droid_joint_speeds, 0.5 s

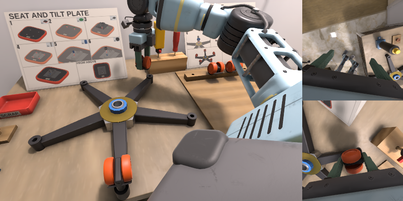R joints -33 120 77 75 100 -99 2, 565 -476 100, 0 2 -100, 22 -98 -2, 57. L joints 160 43 -90 86 -64 115 -105, 502 265 275, 0 0 -100, 44 -90 1, 110. Torso joints 274. Base. Head -52 40. Camera 206 -67 363, 47 -60 -65, -79 -62 0

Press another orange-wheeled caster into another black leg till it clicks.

[0.00, -0.06, -0.01, 0.08, -0.01, 0.01, 0.02, 0.57, 0.00, 0.00, 0.00, 0.00, 0.00, 0.00, 0.00, 0.00, 0.000, 0.000, 0.000, 0.000, 0.00, 0.00]
